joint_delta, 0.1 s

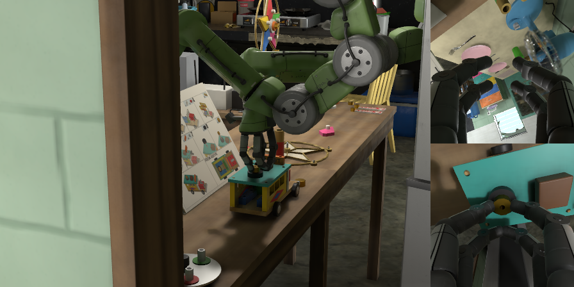R joints -43 -22 87 26 44 -118 168, 353 78 137, -12 -1 -99, 9 -100 0, 17, tips 19 -16 146, 18 17 146, -18 5 142, -18 -5 142. L joints 16 -19 55 92 149 100 27, 574 340 323, 68 20 -71, 13 92 38, 25, tips 18 20 147, 18 -21 147, -18 -20 146, -18 20 147. Torso joints 827. Base. Camera -640 1465 677, 61 -74 -27, -77 -63 -1

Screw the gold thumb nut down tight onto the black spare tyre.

R501501503495501502518485t500523489i500467483m500480489r500520489 L500500500500500500500501t500500500i500499500m500501500r500500500 B500500500
